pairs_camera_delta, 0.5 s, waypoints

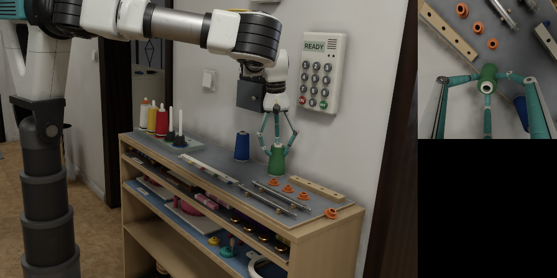R 226 40 1262, 9 93 37, -78 -16 61, 41, tips 0 -25 199, 24 14 199, -24 15 199. Base. Camera 477, 3 -96 -28

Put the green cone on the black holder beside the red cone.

position x=-4 y=-15 z=-7 grip=-15 thumb thumb_x=+0 thumb_y=+16 thumb_z=-4 index index_x=-21 index_y=-13 index_z=-7 middle middle_x=+21 middle_y=-13 middle_z=-7 | base forward=+0 left=+0 turn_left=+0.0
